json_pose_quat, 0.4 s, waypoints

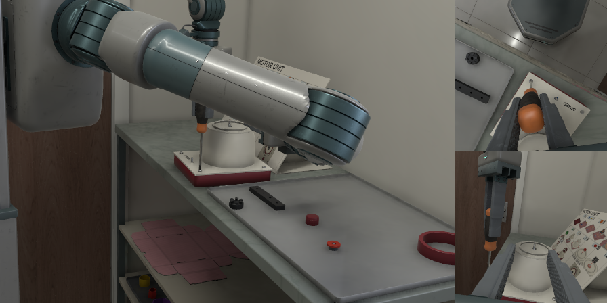R 519 -138 198, 19 98 -5, 98 -19 0, 50. L 451 2 196, 1 0 -100, -42 91 0, 29. Base. Camera -429 -1273 554, 58 76 -28, 81 -59 5
{"right": {"position": [0.519, -0.138, 0.198], "rotation": [0.437, -0.560, -0.460, -0.532], "gripper": 0.050}, "left": {"position": [0.451, 0.002, 0.196], "rotation": [0.002, -0.214, 0.977, -0.002], "gripper": 0.029}, "base": [0.000, 0.000, 0.000]}

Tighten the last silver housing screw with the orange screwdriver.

{"right": {"position": [0.520, -0.138, 0.198]}, "left": {"position": [0.451, 0.003, 0.192], "rotation": [0.001, -0.222, 0.975, -0.002], "gripper": 0.019}}
